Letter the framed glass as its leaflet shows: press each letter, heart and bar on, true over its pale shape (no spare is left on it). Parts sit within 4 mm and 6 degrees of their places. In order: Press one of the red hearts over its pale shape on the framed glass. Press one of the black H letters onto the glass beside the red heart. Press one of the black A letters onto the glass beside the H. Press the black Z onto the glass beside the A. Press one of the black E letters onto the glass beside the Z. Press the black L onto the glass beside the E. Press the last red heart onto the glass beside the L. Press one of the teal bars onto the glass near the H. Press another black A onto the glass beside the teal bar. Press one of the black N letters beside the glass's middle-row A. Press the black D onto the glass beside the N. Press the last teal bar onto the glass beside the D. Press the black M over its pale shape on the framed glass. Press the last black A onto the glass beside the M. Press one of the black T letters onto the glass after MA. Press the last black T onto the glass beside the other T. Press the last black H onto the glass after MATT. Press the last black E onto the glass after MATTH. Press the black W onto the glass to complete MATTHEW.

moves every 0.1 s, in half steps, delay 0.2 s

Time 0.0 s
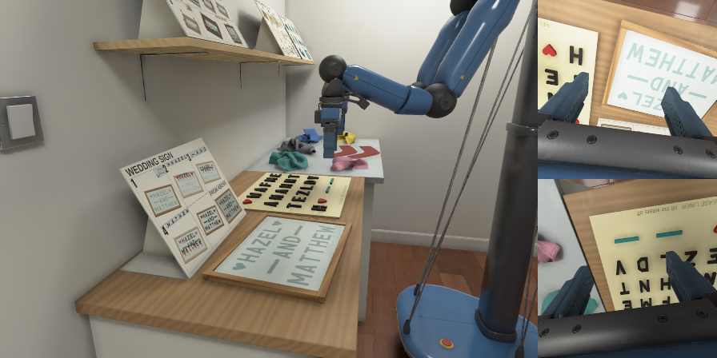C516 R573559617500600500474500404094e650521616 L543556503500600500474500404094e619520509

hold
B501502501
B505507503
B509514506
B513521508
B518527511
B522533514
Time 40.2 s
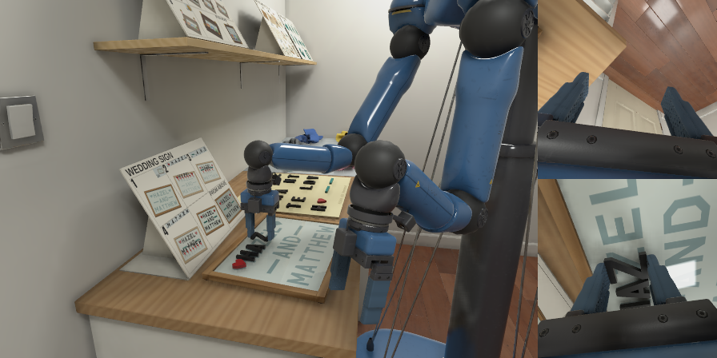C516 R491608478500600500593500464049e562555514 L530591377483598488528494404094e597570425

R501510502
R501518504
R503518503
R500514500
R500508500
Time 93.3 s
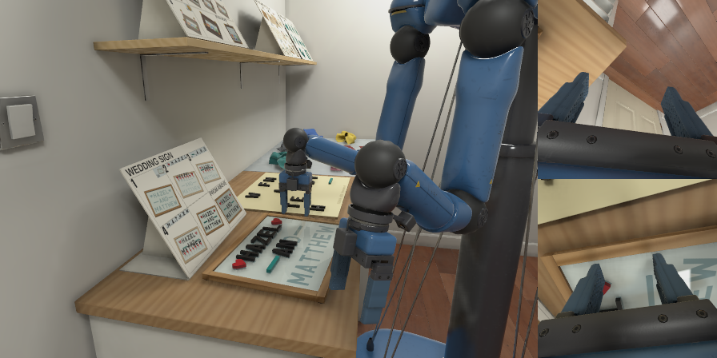C516 R519606518500600499594500466063e593570535 L530591377483598488528494404094e597570425

R522500604502498499500
R522500606
R522500606
R524500606
R522500606502498499500
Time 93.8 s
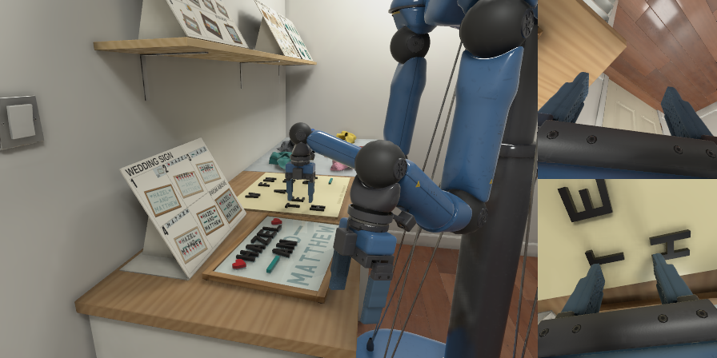C516 R526606547500600499594500467063e601571539 L530591377483598488528494404094e597570425

R522500606
R522500606
R522500606502498499500
R522500606
R522500606
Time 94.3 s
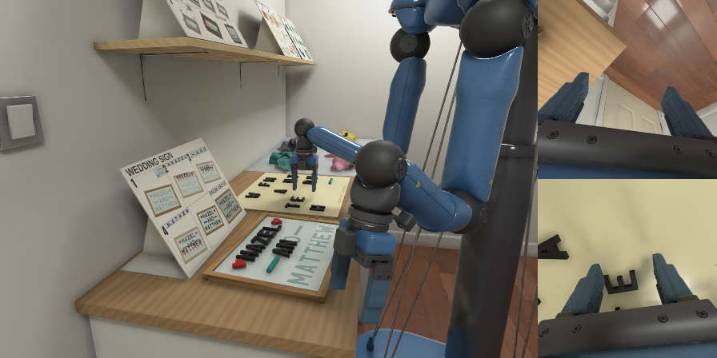C516 R532606576500600499595499468063e601571541 L530591377483598488528494404094e597570425

R522500606
R522500606502498499500
R520504601
R517506591
R514506569
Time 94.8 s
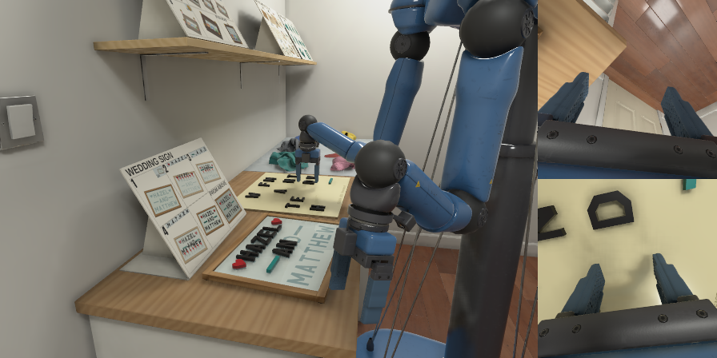C516 R539606605500600499595499469063e594569550 L530591377483598488528494404094e597570425

R509506547
R504504524
hold
hold
hold
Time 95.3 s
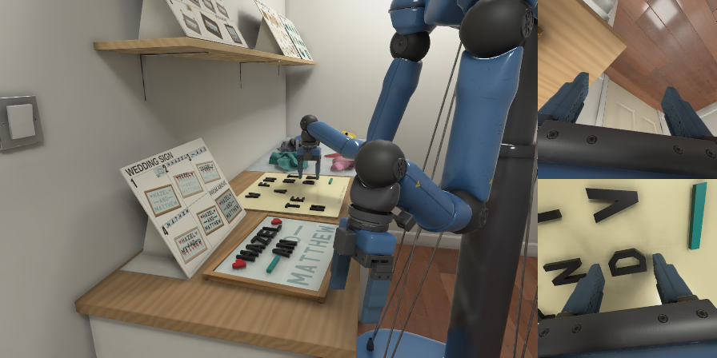C516 R542608618501600499595499469063e591567558 L530591377483598488528494404094e597570425

hold
R500512500501498502500
R499522498
R499520498
R498512501500500500476
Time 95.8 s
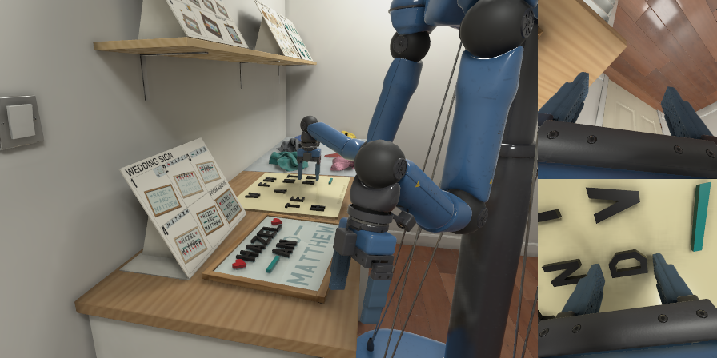C516 R542610618500600500595500470063e591567558 L530591377483598488528494404094e597570425

R500506500
R500502500
hold
hold
hold
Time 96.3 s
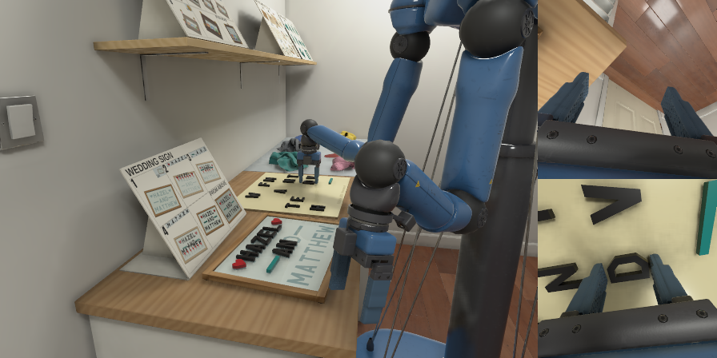C516 R541612618500600500595500470050e592568557 L530591377483598488528494404094e597570425

hold
hold
R499488496
R498474488
R495470472
R491476454500502500500
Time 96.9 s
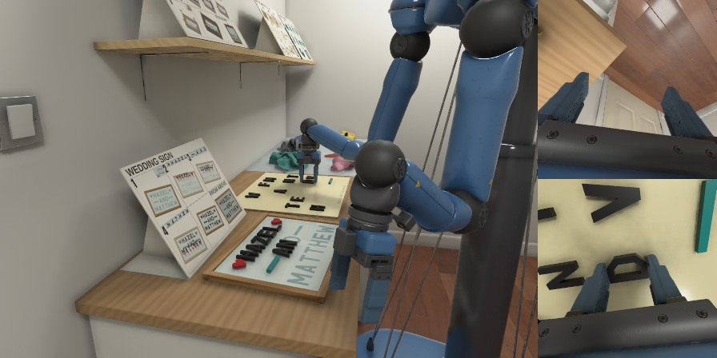C516 R541610617500600500595500470049e591568557 L530591377483598488528494404094e597570425

R486486431
R481496409
R480500399
R478500396498502501500
R478500396
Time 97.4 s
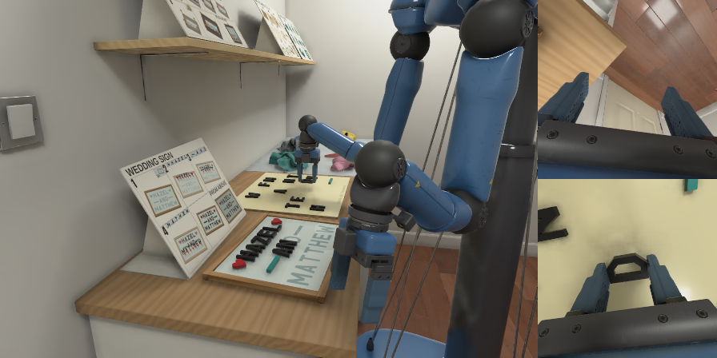C516 R537606599500600501595500469049e595569550 L530591377483598488528493404094e597570425

R478500396
R478500396498502501500
R478502396
R478500396
R478500396498502501500
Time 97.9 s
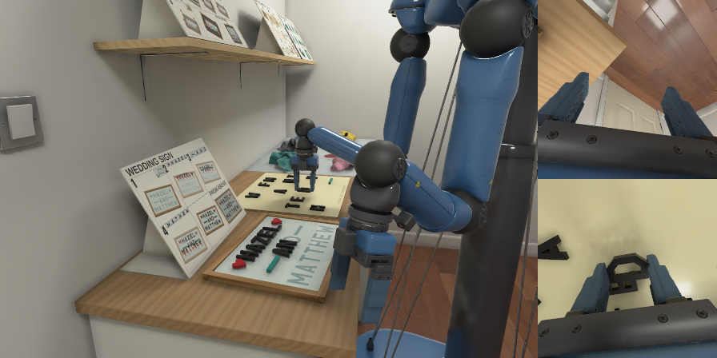C516 R531606570500600501595500467049e602571541 L530591377483598488528493404094e597570425

R476500396
R476500394
R476500394
R476500394498502501500
R476500394
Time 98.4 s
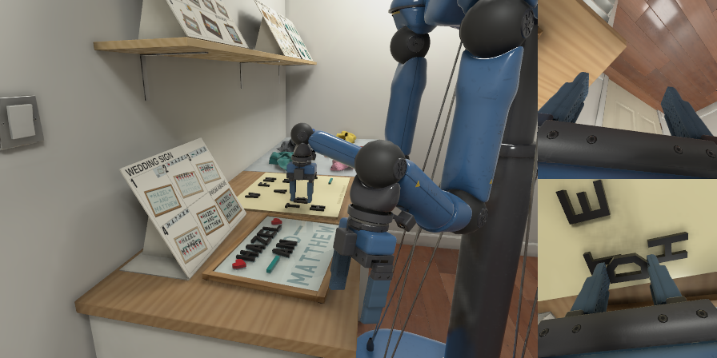C516 R525606541500600501594500467049e602571539 L530591377483598488528493404094e597570425

R476500394498502501500
R476500394
R476500394
R478498396498502501500
R476500396
